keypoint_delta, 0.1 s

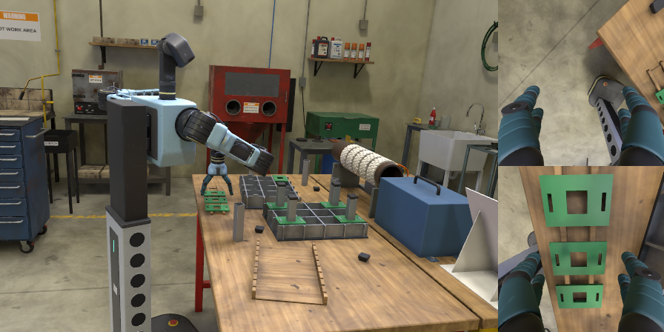R -114 561 1667, 1 100 0, 99 -1 14, 112, tips 19 -65 131, 19 65 131, -19 65 131, -19 -65 132. L -410 387 2024, 0 100 0, 86 0 -52, 112, tips 19 66 131, 19 -66 131, -19 -66 131, -19 66 131. Base. Camera 619, 1 25 97, 100 -6 0

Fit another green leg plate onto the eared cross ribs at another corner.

R499507500i500499500m500500500r500500500 L500500500500500500500500500 B500500500
